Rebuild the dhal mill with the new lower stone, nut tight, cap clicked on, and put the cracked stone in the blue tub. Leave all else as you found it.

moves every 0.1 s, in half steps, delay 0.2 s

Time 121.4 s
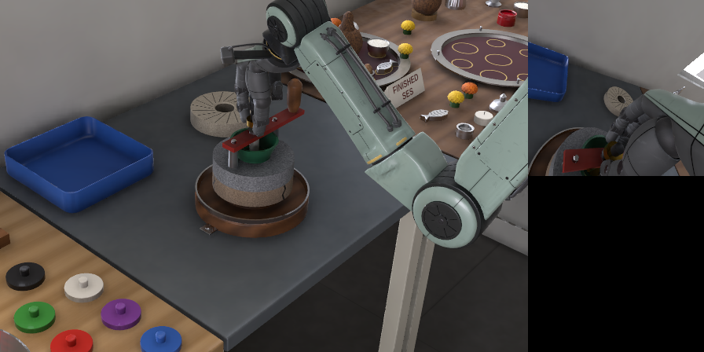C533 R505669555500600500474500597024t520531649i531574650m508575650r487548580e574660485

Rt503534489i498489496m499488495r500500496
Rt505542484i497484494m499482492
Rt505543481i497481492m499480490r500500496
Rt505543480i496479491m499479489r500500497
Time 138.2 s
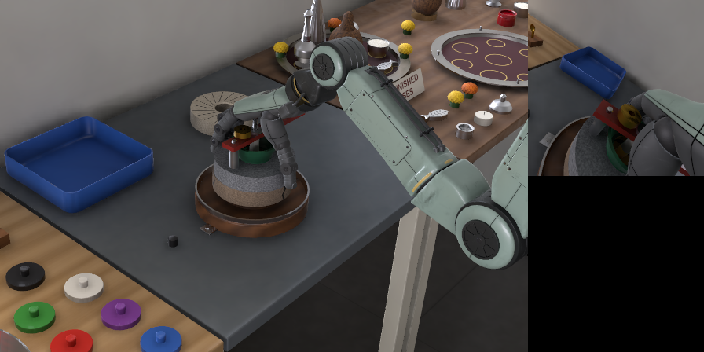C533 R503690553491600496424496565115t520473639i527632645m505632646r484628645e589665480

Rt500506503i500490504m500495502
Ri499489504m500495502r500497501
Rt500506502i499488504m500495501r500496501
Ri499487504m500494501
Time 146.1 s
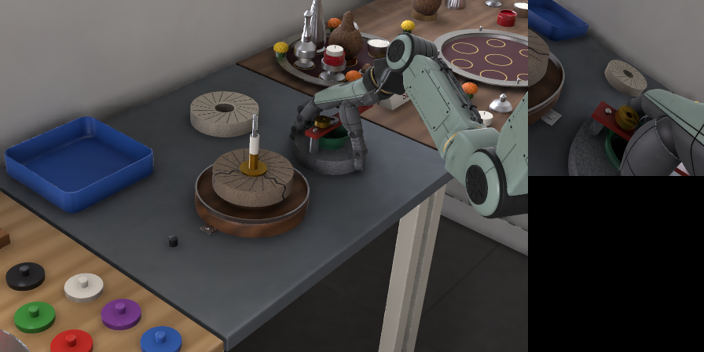C533 R541707596492600495424498565115t520481645i529633645m506632647r484628645e595660501

hold
hold
R500498500t497536505i498468507m501482502r501490502
Rt500515504i499486505m500492502r501495501
R501498498t499500500i500501500m500501500r500501500
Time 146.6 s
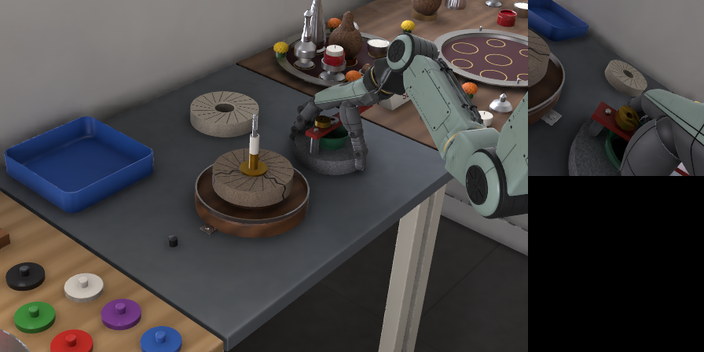C533 R541707596492600495424498565115t519481644i529633646m506632647r484628645e595660501

Rt500499500
Rt500500499i500499500m500501499r500501499
Rt500501500i500499500r500501499
Rt500500499i500500499m500502498r500502498
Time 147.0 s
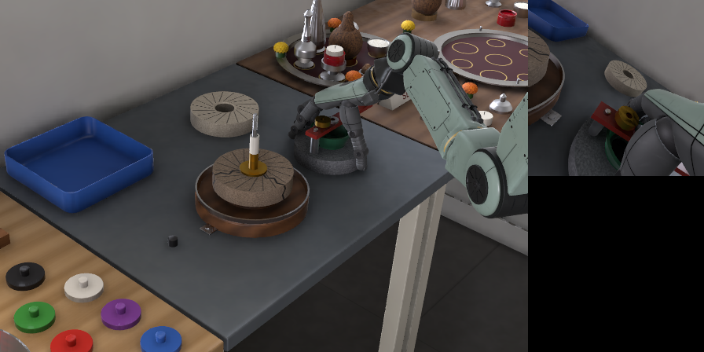C533 R541706596492600495424497565115t520478643i529635645m505635647r484630644e595660501

Rt499496497i499505496m500505496r500506496
Rt505492494i499507493m500508493r500509493
Rt500491493i499509492m500508492r500509493
Rt499494496i499505496m500505495r500509493
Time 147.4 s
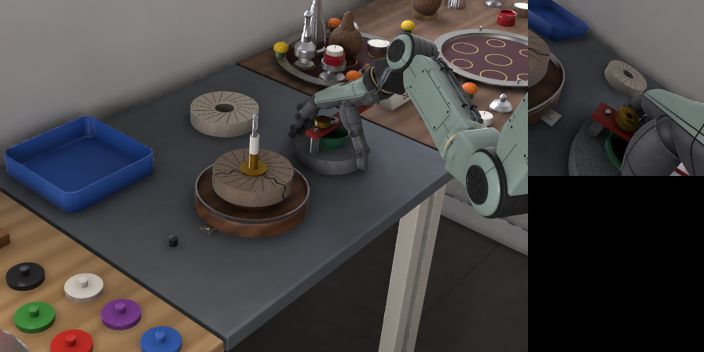C533 R541706596492600495424497565115t520474640i528639641m505639643r484635640e595660501

Ri499502499
hold
R500488500
R502472501501500503500
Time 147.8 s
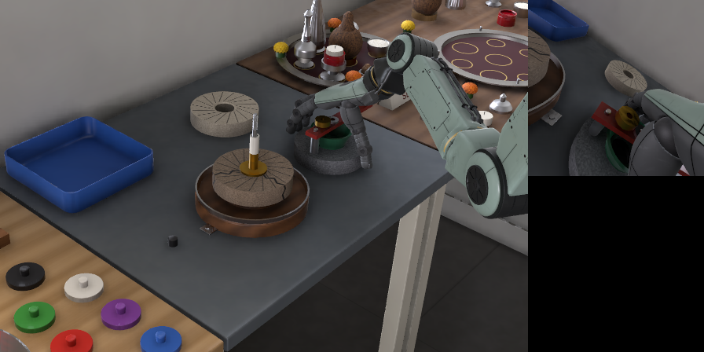C533 R541707596492600495424498565115t519469637i527644637m505644638r484644633e595660501

R502450501
R500432500
R500432500
R500448500
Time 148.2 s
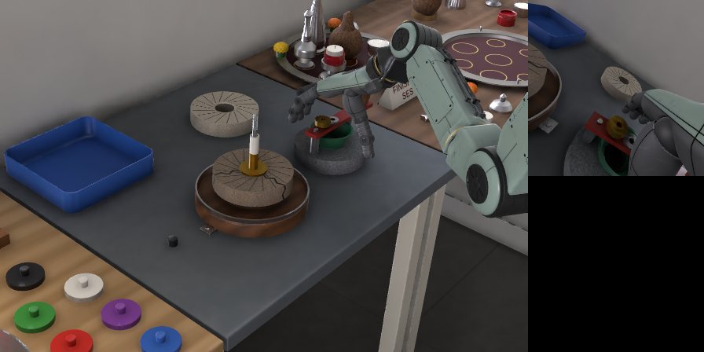C533 R541696596491600496424496565115t519469637i527644637m505644638r484644633e595660502

R500470500
hold
R500498500
hold
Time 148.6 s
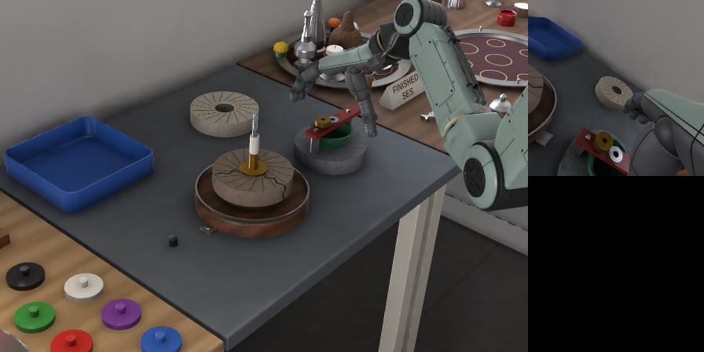C533 R541689596491600495424496565115t519469637i527644637m505644638r484644633e595659504

hold
Rt501501501i500498502m500499501
Rt501505504i501494505m500496503r499484505
Rt501511507i503487509m502490507r499441501
Rt498516509i503484510m502485510r501411470
Rt502514507i502487507m502486509r503426449
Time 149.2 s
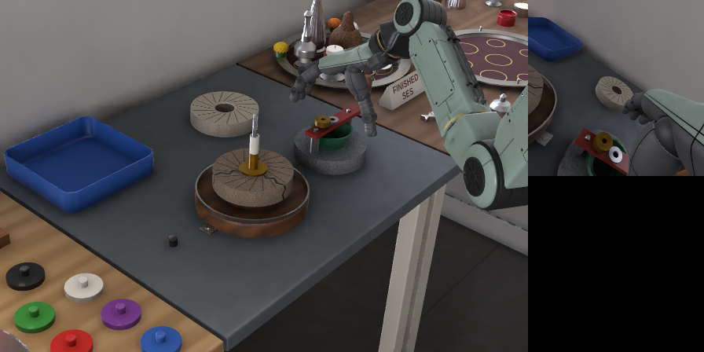C533 R541689596491599495424496565115t520471639i528640640m505642640r484635636e595659504

Rt503508504r503464452
Rt501504502m501496502
Rr501498492
Rr500500493
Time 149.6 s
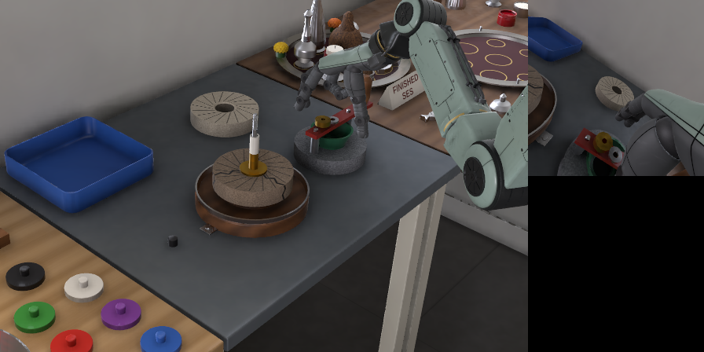C533 R541689596491599495424496565115t521486647i530625649m508626650r486549588e595659504

Rt499502501i500498501m500499500r500500495
R490488497501500498500t499504501i500493501m500496500
R474470494t500507501i500490501m500492500
R457450488501500498500t500509501i500489500m500490500
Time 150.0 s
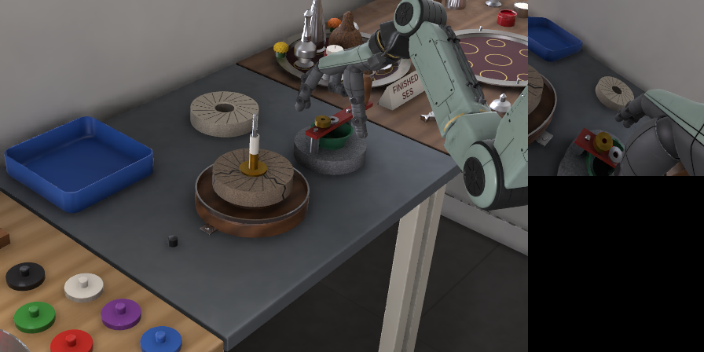C533 R541689596491600495424497565115t520488648i530624649m508625650r487549580e594659504

R445434480t500511500i501490499m500489500
R441424476502500496500t500511500i500490500m500489500
R440422469t500510500i500490500m500489500
R441422462501500498500t500510500i500489500m500489500
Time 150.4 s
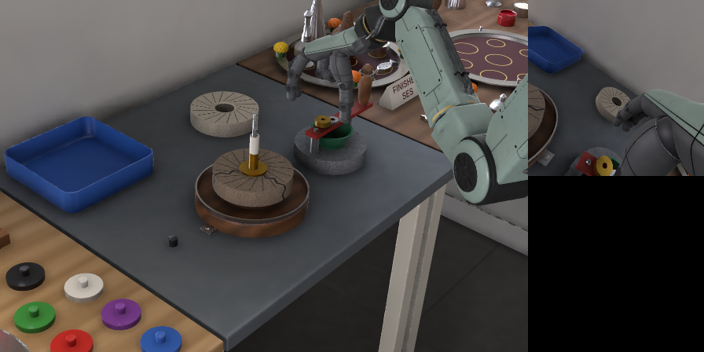C533 R531676592493600496424497565092t520500649i531609650m508613650r487548580e588656506

R443424457501498498500t500510500i500489500m500489500
R446428451502498496500t500510500i500489500m500489500
R449432444t500509500i500489500m500489500
R452440434499500497500t500509500i500489500m500489500
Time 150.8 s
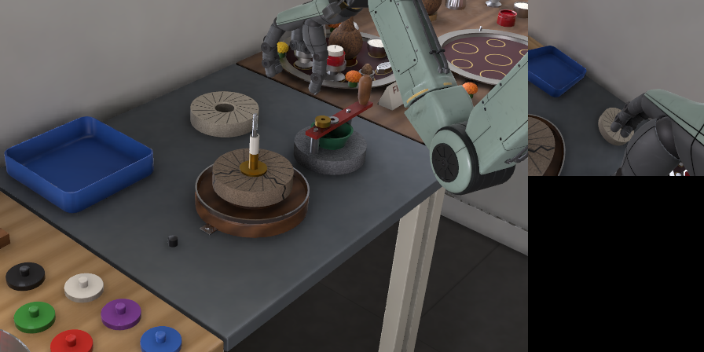C533 R517657582496600498424498565063t520514649i531594650m508598650r487548580e580653508

R454452425499500497500t500509500i500493500m500489500
R463476424501500498500t500510500i500495500m500494500
R475502428501500498500t500510500i500496500m500495500
R485538439499500497500t500501500i500498500m500498500
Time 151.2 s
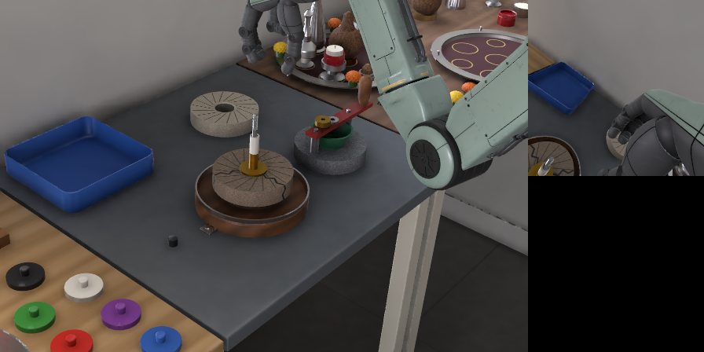C533 R508647568497600499424498565042t520523649i531584650m508586650r487548580e572652505

R490568451499498497500t500500499m500499500
R494584466501498498500t500502500i500499500m500498500
R498590481502500496500t500505499i500498499m500498499r500500499
R500580491t499500500i500499500m500499500
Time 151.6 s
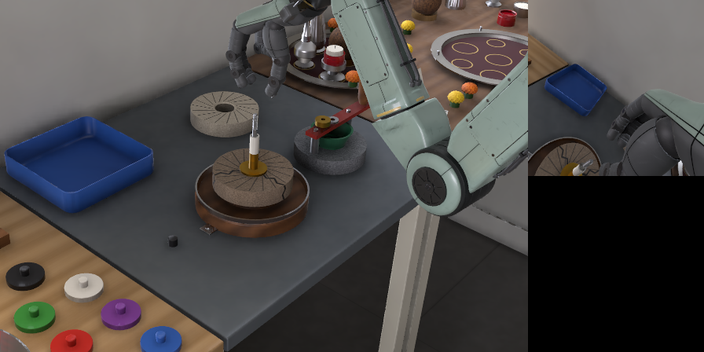C533 R505660555499600500424500565034t520528649i531581650m508583650r487548580e577659493

R501560498t500501500m500499500
R502546501t500503500i500499500m500499500
R500540500t500499500i501500500m500500501r500500501
R500526500t500501500i500501500m500500501
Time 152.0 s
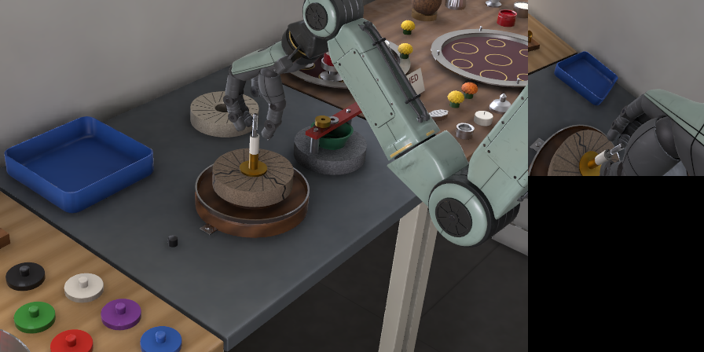C533 R505673554501600500424501565031t519530649i531581650m508581650r487548579e582662486

Rt500499500i500501500m501500500
R500500500m500500499
Rm500498499
Rt500504500i500496500m500495500
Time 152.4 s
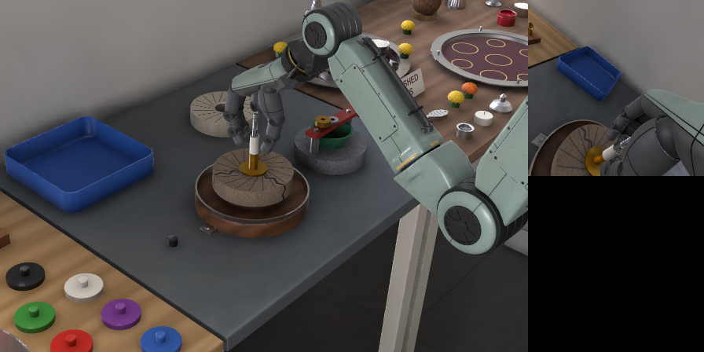C533 R505678554500600500424500565030t519531649i531581650m508581650r487548580e583663485

hold
Rt500504500i500496500m500495500
Rt500504500i500495500m500495500
Rt500504500m500495500
Rt500504500i500495500m500495500
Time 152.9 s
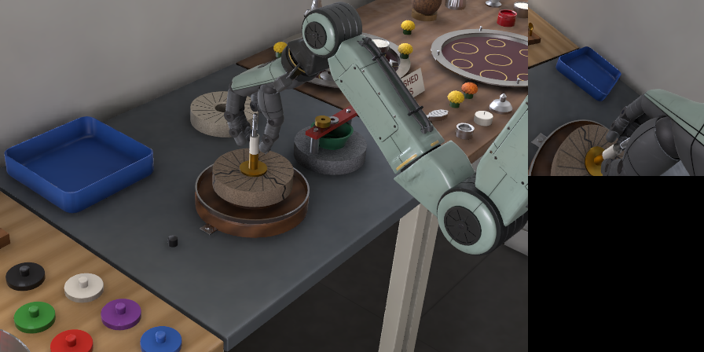C533 R505678554500600500424500565021t520535649i531577650m508575650r487548580e583663485

Rt500504500i500495500m500495500
Rt500504500i500495500m500495500
Rt500504500i500495500m500495500
Rt500499500i500495500m500500499
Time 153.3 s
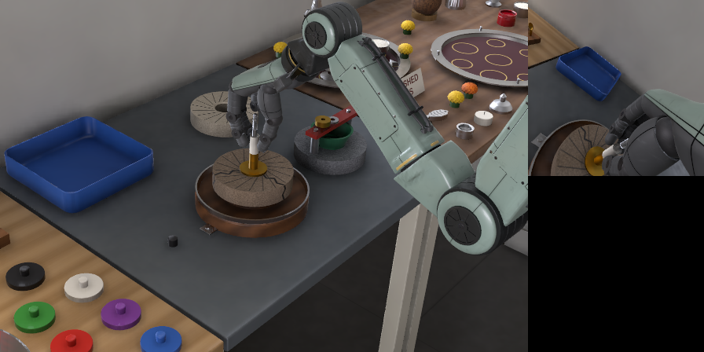C533 R505678554500600500424500565010t520540649i531570650m508569650r487548580e583663485

Rt500503499i499498499m499498499r500500499
Rt500508498i499498499m499496498r500500497
Rt501510497i499498498r500500496
Rt500507498
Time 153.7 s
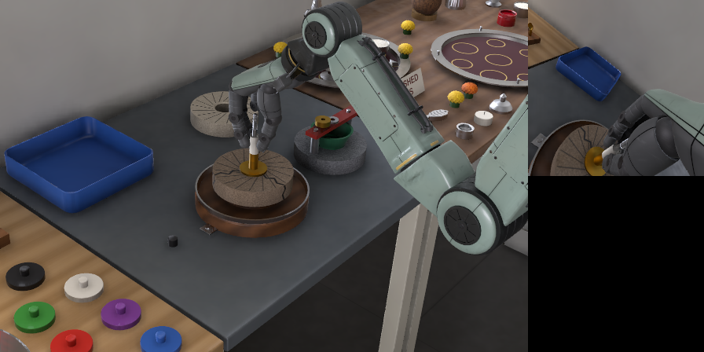C533 R505678554500600500424500565007t520541649i531568650m508567650r487548580e583663485

Rt500507498i499496499m500496499r500500496
hold
Rm500496498r500500497
Rr500501497
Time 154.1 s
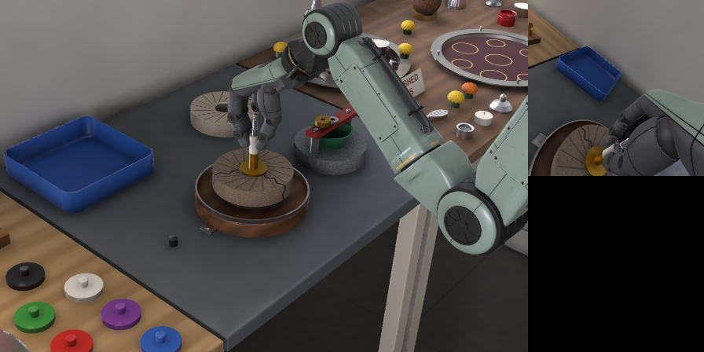C533 R505678554500600500424500565005t520543648i531568650m508567650r487549575e583663485

hold
R500484500t499507498r500501497
R500464500
R500444500r500501497
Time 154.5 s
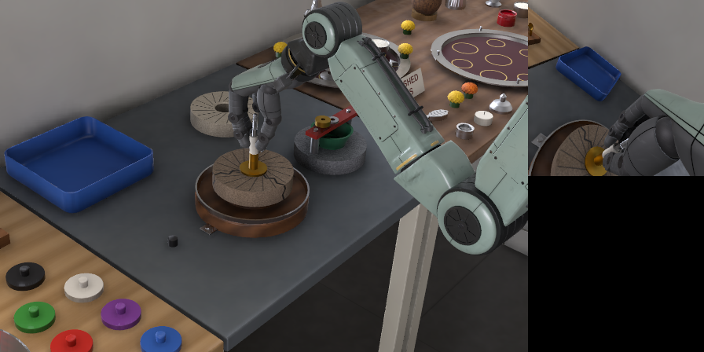C533 R505678554501600500424500565005t520543648i530568650m508566650r487550571e583663486

R500430500
R500430500
R500440500r500501499
R489464495
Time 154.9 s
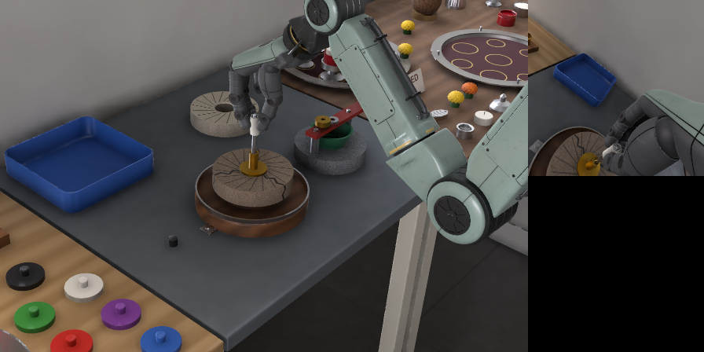C533 R505663554500600500424500565005t520543648i530568650m508566650r487551568e578660491

R473490491
R454518484
R435542478
R425558475t499508498i500495499
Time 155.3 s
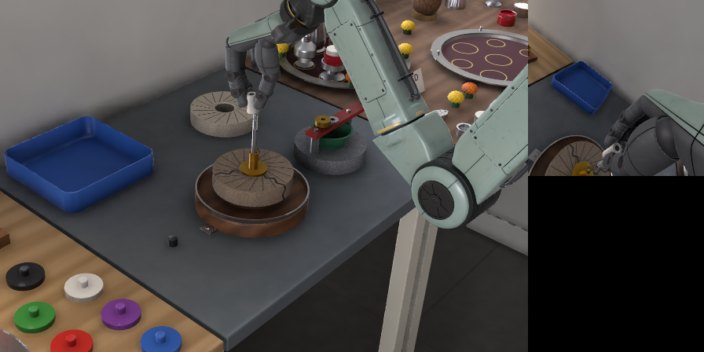C533 R501659553500600500424500565005t520543648i530568650m508566650r487551567e573658492

R425566472t499509497i499495498m500495498
R426570473t499510497i499494498
R428574474
R429576477i499495498
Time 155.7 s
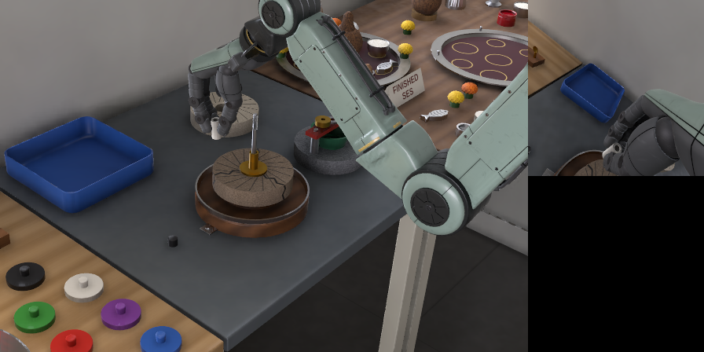C533 R485672547501600500424501565005t520543648i531567650m508566650r487551567e570658488

R431580478t500510497
R437580478
R447580481
R464568487
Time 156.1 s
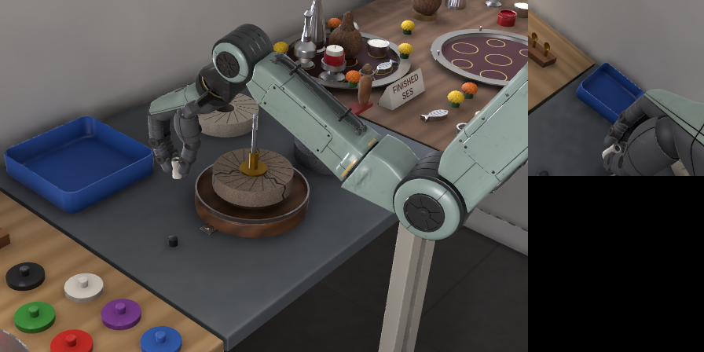C533 R469689541502600500424501565005t519543648i531567650m508567650r487551567e565657485

R481550493
R493532497
R501522498
R500512500t500507498i499497499m500496499
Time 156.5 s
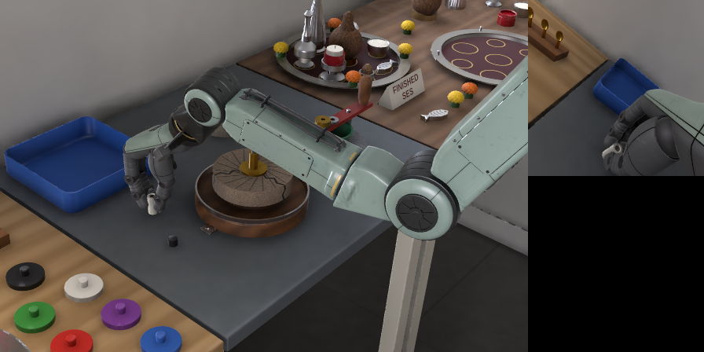C533 R462702539501600500424501565005t519543648i531567650m508567650r487551567e564656484

R500504500
hold
hold
Rt500504499i500497499m500497499
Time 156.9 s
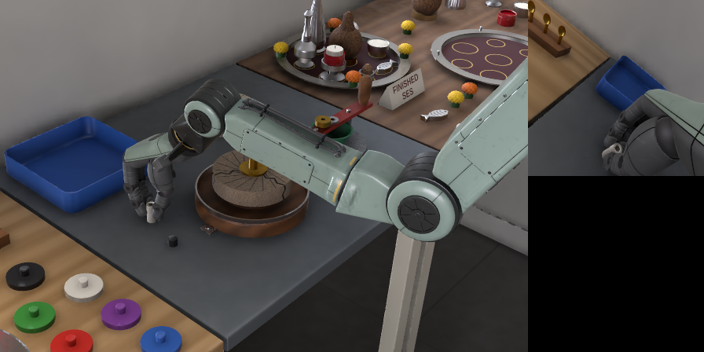C533 R462705539501600500424500565005t520543648i530568650m508567650r487551567e564657484

Rt500501500i500499500m500499500
Rt500499500i500501500m500501500
hold
Rt500499500i500501500m500501500
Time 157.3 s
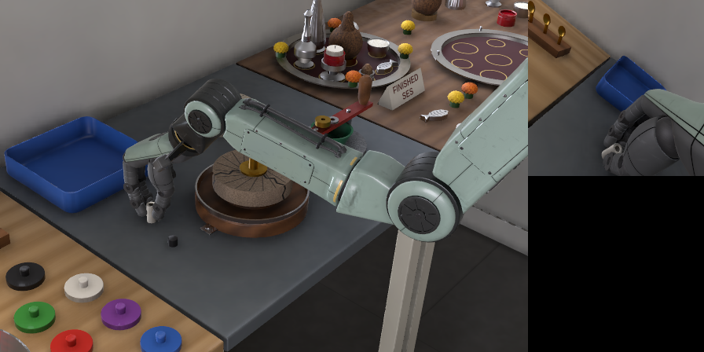C533 R462705539500600500424500565007t520542649i531568650m508567651r487551567e564657484

Ri500501500m500502500
Rt500496500i500504500m500504500
Rt500493500i500509500m500511499r500498504
Rm500509499r500497507
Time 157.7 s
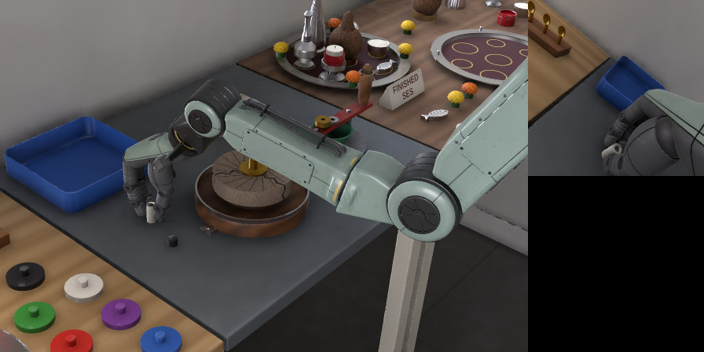C533 R462705539500600500424500565010t520540649i531570650m508569651r487551567e564657484

Rt500497500i500505500r500497508
Rm500501500r500499507
Rr500500505
hold
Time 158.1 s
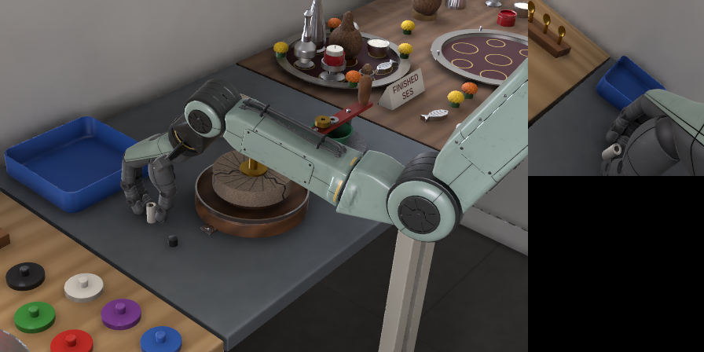C533 R462705539500600500424500565025t520534649i531578650m508578650r487548575e564657484

Rr500500502
hold
hold
R500480500
R502462501
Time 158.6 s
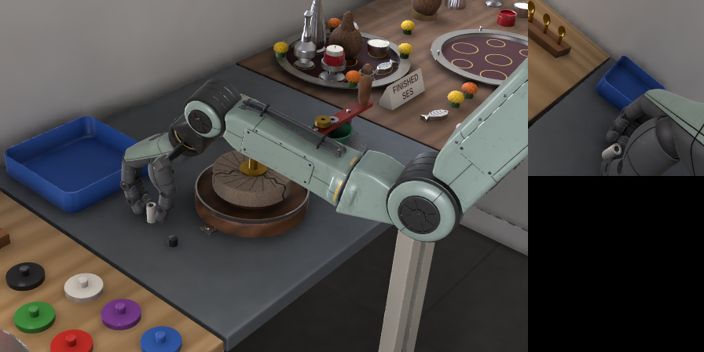C533 R462705539500600500424500565024t520534649i531578650m508578650r487548579e564657484

R502458505
R505460513t500498500i500502500m500502500
R509446527t500497500i500503500m500503500
R517432539
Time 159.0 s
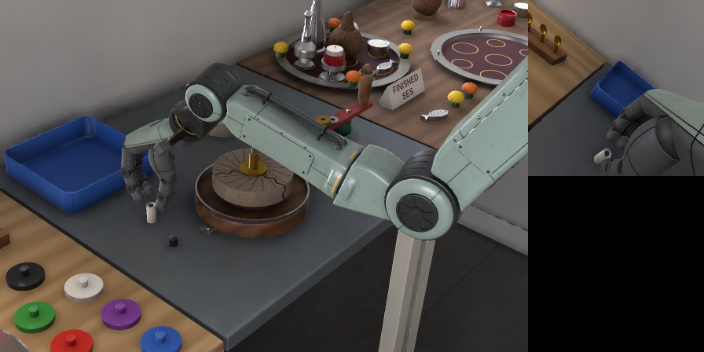C533 R463696540500600500424500565025t520534649i531578650m508578650r487548579e563656485

R524420547
R530412548
R536410544
R540408542
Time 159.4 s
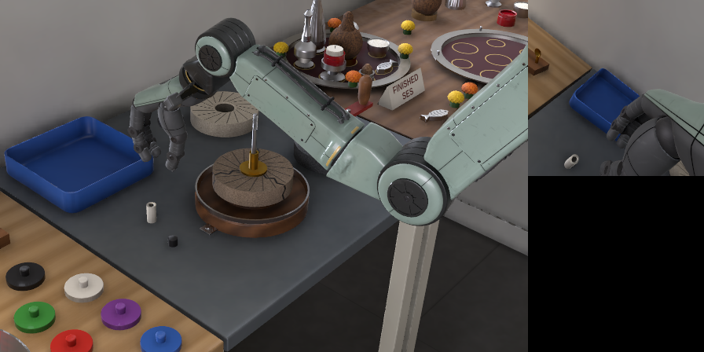C533 R469676551500600500424500565030t520531649i531581650m508581650r487548580e561653491

R544410537
R550410531
R560416523
R566424514
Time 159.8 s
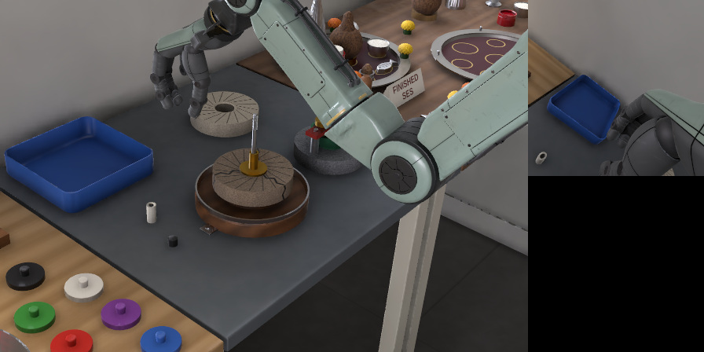C533 R477659558500600500424500565030t520531649i531581650m508581650r487548580e560649498

R572446502
R573470491
R567508481
R558544477
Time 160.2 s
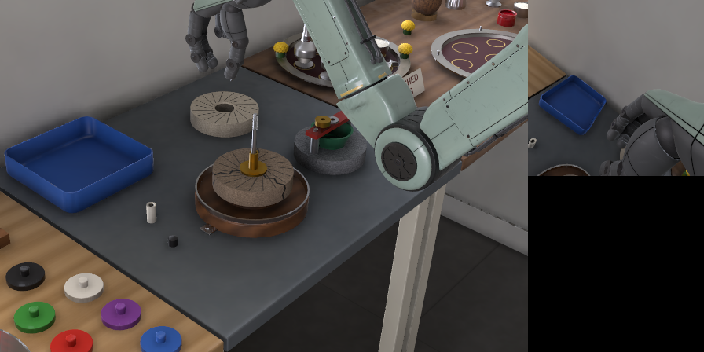C533 R493646560500600501424499565030t520531649i531581650m508581650r487548580e564650502

R544576477
R531594482
R520602487
R511602492
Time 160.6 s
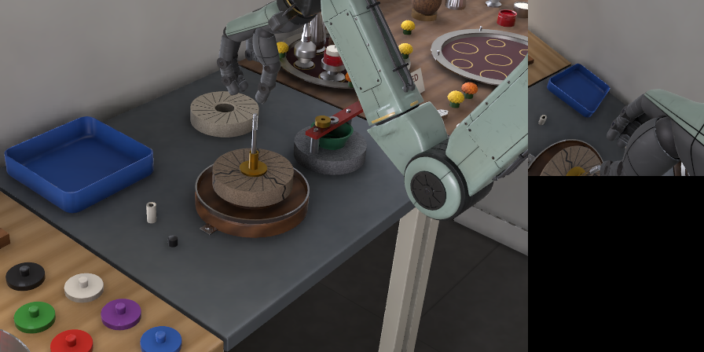C533 R503661555500600500424500565030t520531649i531581650m508581650r487548580e576659493

R506586496
R504566497
R501552498
R500540500
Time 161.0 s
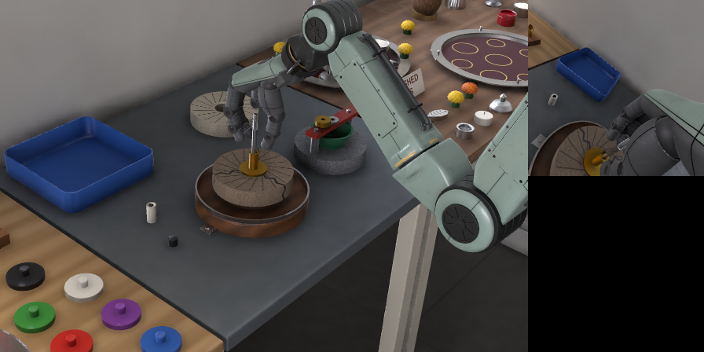C533 R505680554501600500424501565030t520531649i531581650m508581650r487548580e584663485

R500520500
R500506500
hold
Rt500503500i500498500m500498500
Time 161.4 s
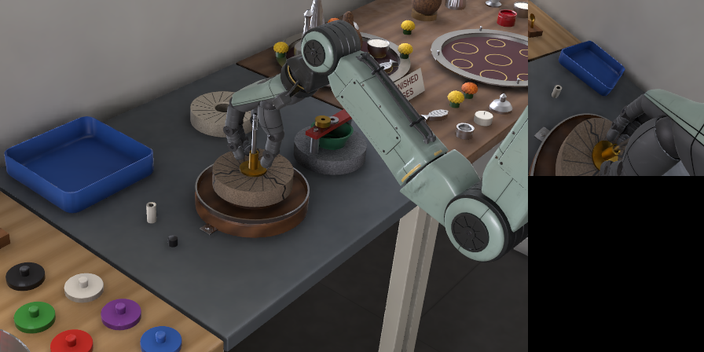C533 R505685554501600500424500565030t520531649i531581650m508581650r487548580e586664483

Rt500506500i500495500m500495500
Ri500495500
Rt500505500i500494500m500495500
Rt500504500i500494500m500495500
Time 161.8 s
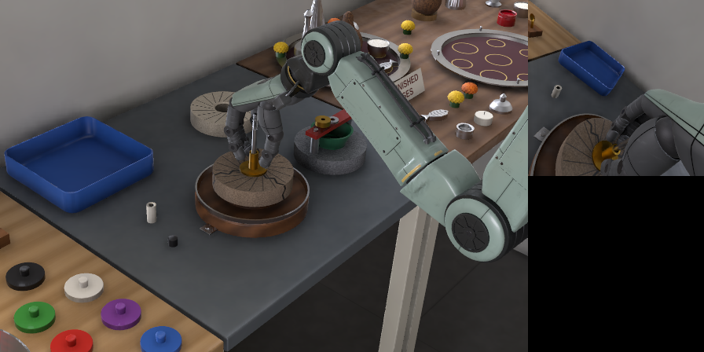C533 R505685554500600500424500565022t520536649i531577650m508577650r487548580e586664483

Rt500504500i500494500m500495500
Rt500504500i500494500m500495500
Rt500504500i500494500m500495500
Rt500505500i500498500m500495500
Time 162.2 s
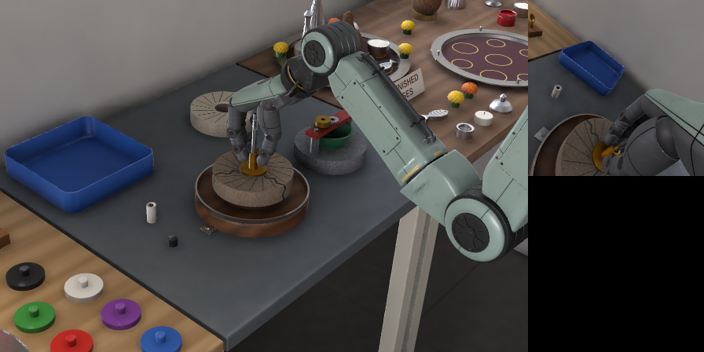C533 R505685554500600500424500565011t520541649i531570650m508571650r487548580e586664483

Rt500501499i499498499m500499499
Rt500506498i499495498m499497498r500500499
Rt501511496i499493497m499496497r500500496
Ri499493498m499495498
Rr500500496
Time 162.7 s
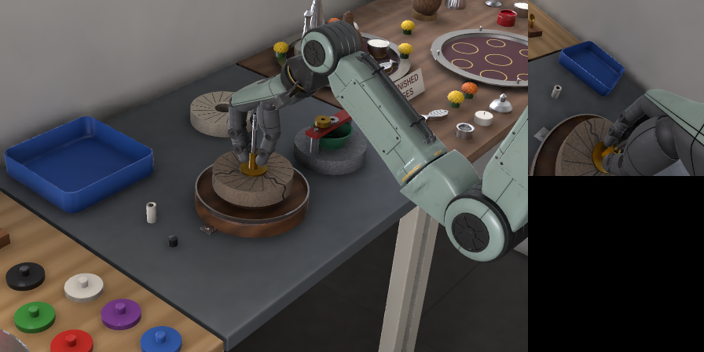C533 R505685554500600500424500565007t520542649i531568650m508569650r487548579e586664483

Rr500500497
Rr500500497
Rr500501497
R500496500r500501497
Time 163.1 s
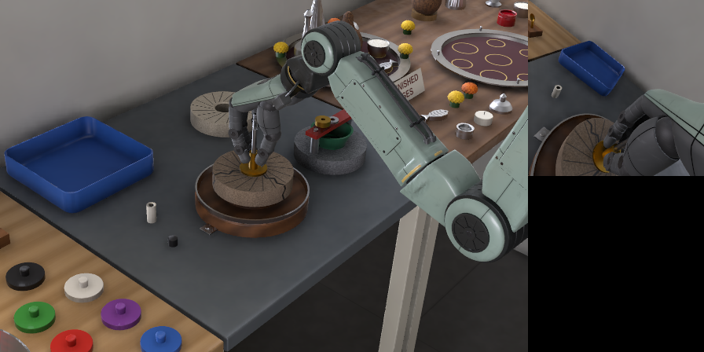C533 R505685554500600500424500565005t520543648i531567650m507568649r487548574e586664483

R500478500
R500454500r500501497
R501434498t501511497i498494498m500495498
R501424498t501513496r500501498
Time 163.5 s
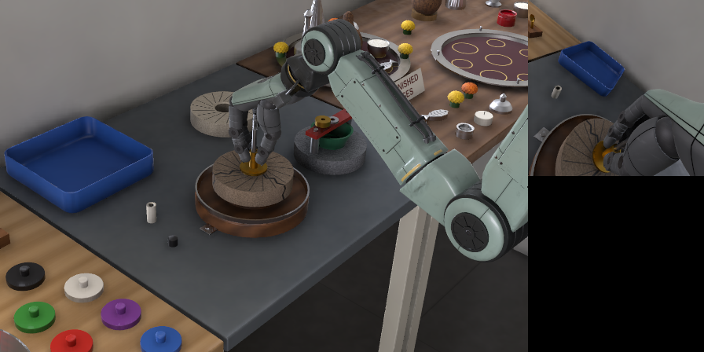C533 R505682554500600500424500565005t520543648i531567650m507568650r487549571e585664484

R500418500t501514495i498492497m500494497r500501498
R500416500t501513496r500502499
R500420500t501514496i498491497m500493497
R500426500
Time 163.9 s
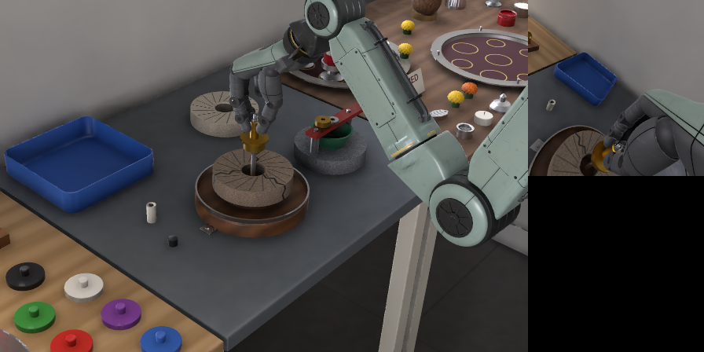C533 R505663554500600500424500565004t520544648i531567650m507568649r487551568e578660491

R491446500
R479470503
R458504504
R440534504
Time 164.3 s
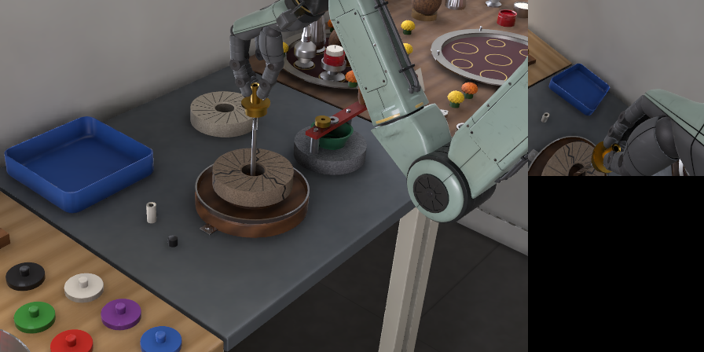C533 R503652554500600500424500565004t520544648i531567650m508568650r487552568e571656496

R427556504
R424570505
R426578506
R429582505
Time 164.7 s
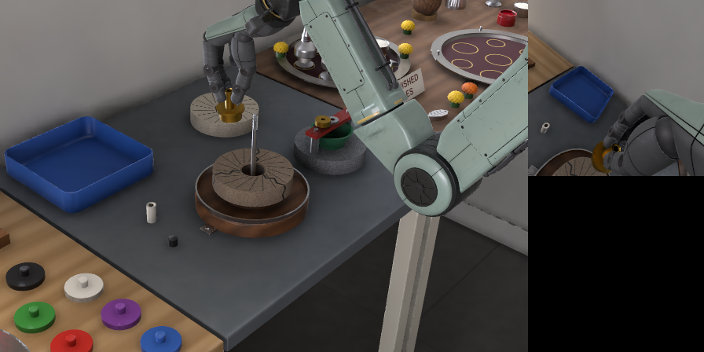C533 R490661555501600500424501565004t520544648i531567650m508568650r487552568e567655495

R433584505
R436586504
R443586503
R452582503
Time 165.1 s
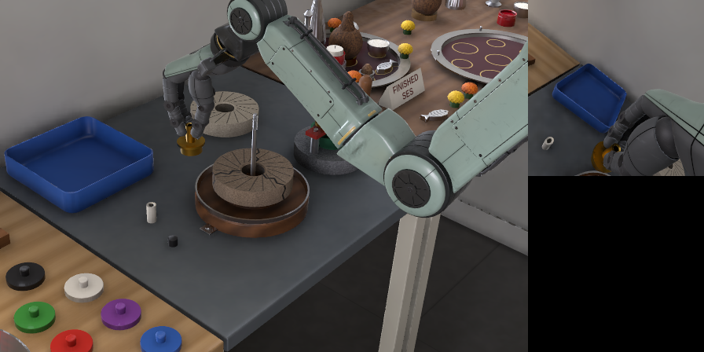C533 R474679556502600499424502565004t520544648i531567650m508568650r487552568e563653494

R470566501
R487548500
R496530500
R500518500
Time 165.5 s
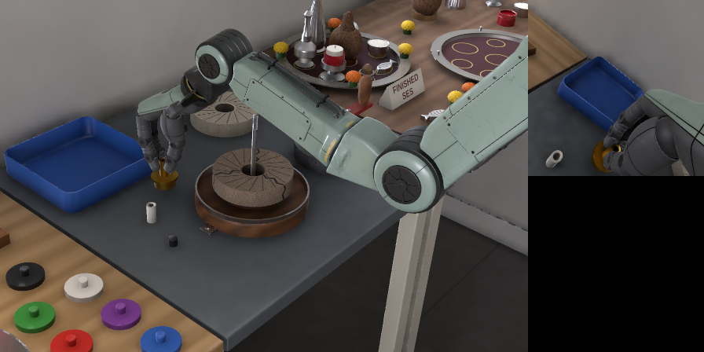C533 R465697557501600500424501565004t520544648i531567650m508568650r487552568e561652493

hold
hold
Rt500513495
hold
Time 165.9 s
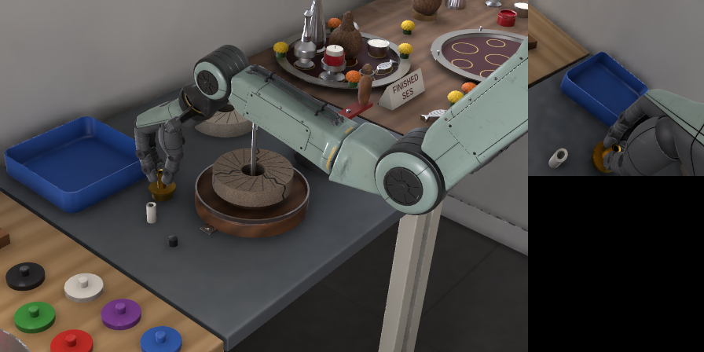C533 R465699557501600500424500565004t520544648i531567650m508568650r487552568e561652493

R501500498t500510497i498493498m500495498
Rt500504499i500498499m500498499
Rt501500500i500501500m500501500
Rt501500500
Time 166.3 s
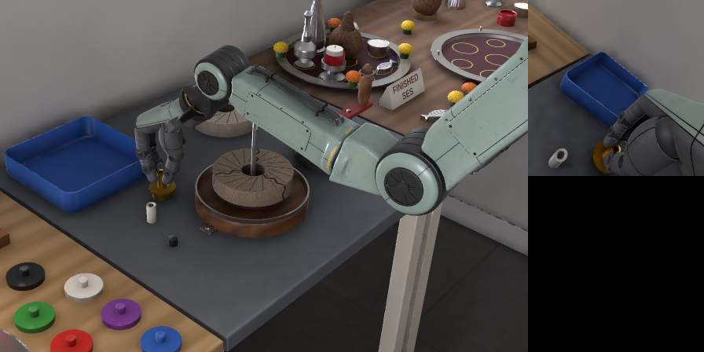C533 R465699557500600500424500565005t519543648i531567651m508568650r487552568e561653493

Rt500499500i500501500m500501500
Ri500501500m500501500
Rt500497500i500503500m500503500
Rt500493499i500509499m500507499r500498503
